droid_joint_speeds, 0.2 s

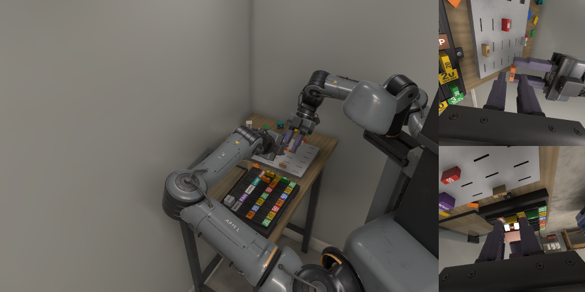R joints 106 20 -112 57 -69 60 24, 595 -93 122, -24 60 -76, -93 -37 0, 28. L joints 108 31 -106 99 -30 10 10, 575 -46 151, 28 -71 -64, 24 -60 77, 22. Torso joints 381. Base. Camera -190 503 948, 72 -28 -64, -42 -91 -7

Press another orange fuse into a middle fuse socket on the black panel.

[0.00, 0.00, 0.01, 0.00, 0.00, 0.00, 0.00, 0.74, -0.11, -0.16, -0.01, -0.14, 0.05, -0.06, -0.03, 0.77, 0.000, 0.000, 0.000, 0.00]
